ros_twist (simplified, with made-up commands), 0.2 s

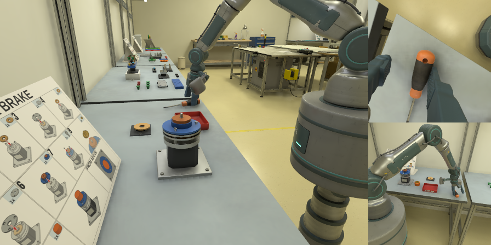R 604 -306 18, 11 -14 -98, -54 82 -18, 71. Base. Camera 437 813 376, 18 -91 -38, -98 -19 0

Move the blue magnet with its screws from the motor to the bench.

twist: {linear: {x: 0.000, y: 0.000, z: 0.000}, angular: {x: 0.00, y: 0.00, z: 0.00}}
gripper: {position: 0.076}
cmd_vel: {linear: {x: 0.000, y: 0.000}, angular: {z: 0.00}}
